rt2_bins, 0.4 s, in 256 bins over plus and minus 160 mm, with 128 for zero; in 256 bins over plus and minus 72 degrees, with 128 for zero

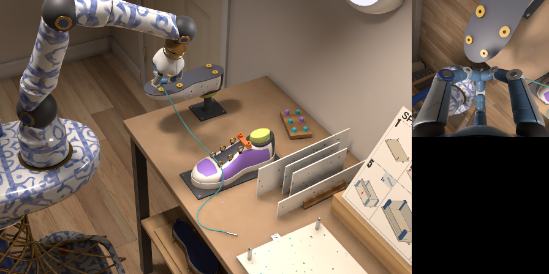R 430 -7 218, -13 40 -91, 12 -90 -42, 0, tips 0 -6 133, 5 4 134, -8 5 133. Base. Camera -128 -1460 1313, 34 69 -65, 90 -43 2

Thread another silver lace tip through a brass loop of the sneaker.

0 127 132 131 129 128 128 254 128 124 131 133 131 133 123 130 133 128 128 128
